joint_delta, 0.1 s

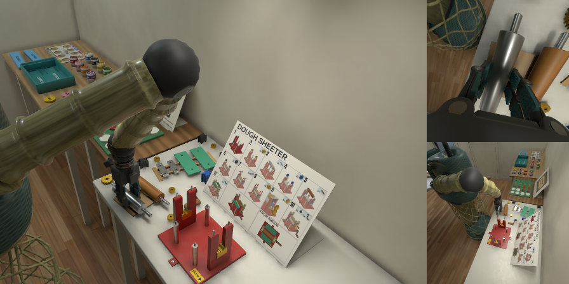R joints 117 8 43 129 -92 -40 -2, 471 36 39, -1 0 -100, 93 37 -1, 39. Torso joints 716. Base. Camera 342 -882 913, 36 73 -58, 91 -42 3

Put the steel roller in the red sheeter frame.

R529519517513541487469486 B500500500
